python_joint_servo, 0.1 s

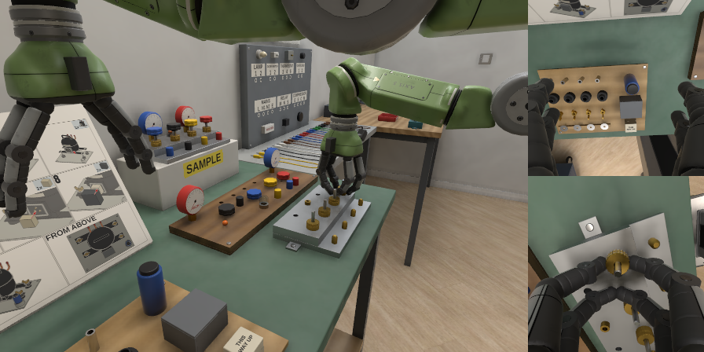R joints -2 -25 46 80 135 126 -30, 413 -187 31, 0 -1 -100, -98 22 0, 19, tips 18 -16 147, 18 20 147, -18 6 143, -18 -6 143. L joints 16 -2 77 35 125 142 -161, 529 324 193, 0 0 -100, 0 -100 0, 126, tips 18 74 147, 18 -74 147, -18 -74 147, -18 74 147. Torso joints 826. Base. Camera 156 473 323, 55 -76 -35, -81 -59 0
right.servo_j([-0.035, -0.431, 0.801, 1.398, 2.357, 2.204, -0.524])
right.gripper.move(0.019)
right.move_thumb(0.018, -0.016, 0.147)
right.move_index(0.018, 0.020, 0.147)
right.move_middle(-0.018, 0.006, 0.143)
right.move_ring(-0.018, -0.006, 0.143)
left.servo_j([0.273, -0.037, 1.335, 0.619, 2.175, 2.476, -2.810])
left.gripper.move(0.126)
left.move_thumb(0.018, 0.074, 0.147)
left.move_index(0.018, -0.074, 0.147)
left.move_middle(-0.018, -0.074, 0.147)
left.move_ring(-0.018, 0.074, 0.147)
torso.move(0.826)
base.move(0.000, 0.000, 0.000)

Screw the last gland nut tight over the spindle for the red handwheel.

right.servo_j([-0.016, -0.373, 0.724, 1.434, 2.347, 2.225, -0.026])
right.gripper.move(0.004)
right.move_thumb(0.018, -0.003, 0.142)
right.move_index(0.018, 0.001, 0.140)
right.move_middle(-0.018, -0.001, 0.140)
right.move_ring(-0.018, 0.001, 0.140)
left.servo_j([0.273, -0.038, 1.337, 0.619, 2.174, 2.477, -2.811])
